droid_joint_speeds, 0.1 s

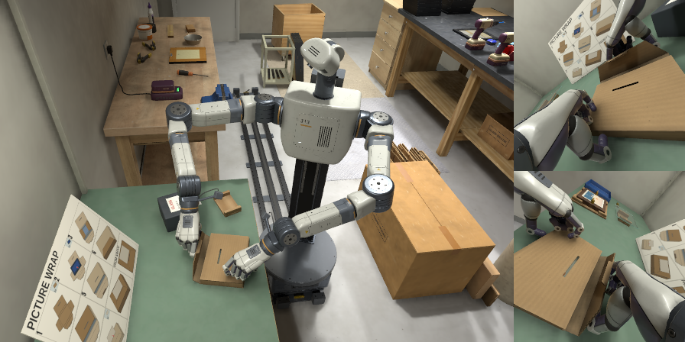R joints 92 62 -105 95 79 -40 31, 614 -306 902, -2 14 -99, 98 18 0, 31, tips 15 15 107, 16 78 108, 6 43 74, -10 40 66, -21 39 59. L joints 84 5 -101 63 80 -27 13, 668 -144 895, 15 -20 -97, -59 77 -25, 31, tips 16 -16 107, 16 -79 107, 6 -44 74, -10 -41 66, -21 -39 60. Torso joints 665. Camera 1313 51 1900, -75 -17 -64, -26 97 4

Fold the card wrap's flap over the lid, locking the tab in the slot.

[0.00, 0.00, 0.00, 0.00, -0.01, -0.01, 0.01, 0.68, 0.000, 0.000, 0.000, 0.000, 0.000, 0.000, 0.000, 0.000, 0.000, 0.000, 0.000, 0.000, 0.000, 0.000, 0.000, 0.00, 0.01, 0.00, 0.01, 0.00, 0.00, 0.00, 0.67, 0.000, 0.000, 0.000, -0.009, 0.005, 0.003, 0.000, 0.000, 0.000, 0.000, 0.000, 0.000, 0.000, 0.000, 0.000, 0.000]
